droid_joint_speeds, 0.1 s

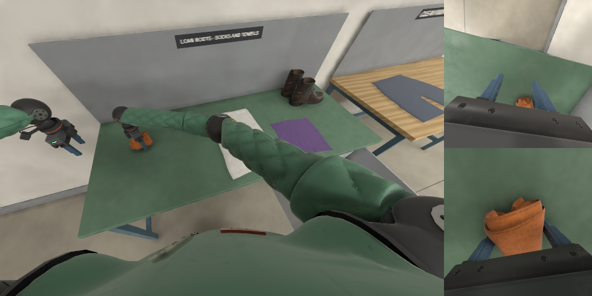R joints 63 -15 -83 54 61 -85 -53, 743 395 211, 0 0 -100, -85 -53 0, 92. L joints 84 84 -99 111 84 -76 -51, 619 587 362, 0 -1 -100, 98 19 0, 60. Torso joints 788. Base. Head -8 54. Camera 135 0 916, 58 -9 -81, -14 -99 1

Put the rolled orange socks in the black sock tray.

[0.00, -0.01, -0.01, -0.01, 0.00, -0.02, 0.00, 0.19, 0.00, 0.00, 0.00, 0.00, 0.00, 0.00, 0.00, 0.45, 0.000, 0.000, 0.000, 0.00, 0.00, 0.00]
